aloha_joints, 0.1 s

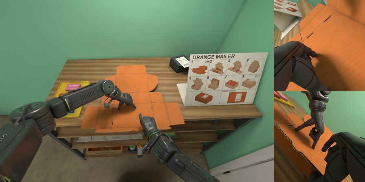R joints -6 26 -44 126 -25 -53 45, 399 -45 55, 40 11 -91, 87 25 42, 32, tips 13 8 91, 13 70 92, 6 37 62, -8 34 56, -17 33 50. L joints 60 23 -84 65 100 -50 -60, 533 33 10, 0 1 -100, -3 100 1, 61, tips 12 11 103, 12 -88 104, 5 -37 62, -9 -33 56, -17 -32 50. Torso joints 804. Base. Head -3 49. Camera 126 -4 631, 65 -3 -76, -5 -100 0
[1.051, 0.397, -1.467, 1.137, 1.739, -0.876, -1.047, 0.76, 0.012, 0.011, 0.103, 0.012, -0.088, 0.104, 0.005, -0.037, 0.062, -0.009, -0.033, 0.056, -0.017, -0.032, 0.050, -0.102, 0.447, -0.773, 2.193, -0.441, -0.933, 0.778, 0.40, 0.013, 0.008, 0.091, 0.013, 0.070, 0.092, 0.006, 0.037, 0.062, -0.008, 0.034, 0.056, -0.017, 0.033, 0.050, 0.804, 0.000, 0.000, 0.000, -0.052, 0.861]

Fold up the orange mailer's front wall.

[1.045, 0.383, -1.475, 1.110, 1.735, -0.877, -1.054, 0.73, 0.013, 0.009, 0.103, 0.013, -0.089, 0.104, 0.005, -0.037, 0.062, -0.009, -0.034, 0.056, -0.018, -0.032, 0.051, 0.055, 0.420, -0.754, 2.145, -0.242, -1.040, 0.693, 0.39, 0.013, 0.009, 0.092, 0.013, 0.070, 0.092, 0.006, 0.037, 0.062, -0.008, 0.034, 0.056, -0.017, 0.033, 0.050, 0.804, 0.000, 0.000, 0.000, -0.051, 0.861]
